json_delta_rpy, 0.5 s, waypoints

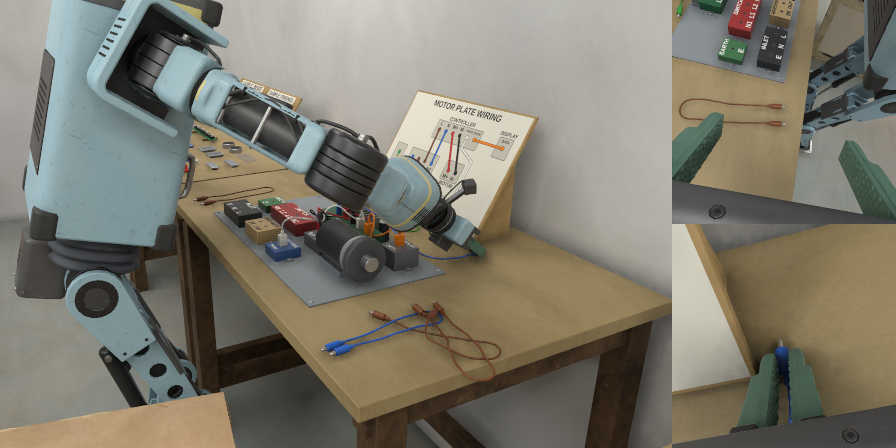R 612 -343 16, 76 1 -65, 1 -100 0, 10. L 212 380 251, 0 -70 -71, -100 -1 1, 99. Base. Camera -190 -1262 518, 43 83 -35, 89 -46 0

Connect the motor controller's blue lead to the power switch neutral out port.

{"right": {"position": {"x": -3.1, "y": 4.2, "z": 44.7}, "rotation": {"roll": -0.3, "pitch": 4.5, "yaw": 3.8}, "grip": 0.00}, "left": {"position": {"x": 0.1, "y": 0.0, "z": -0.1}}}
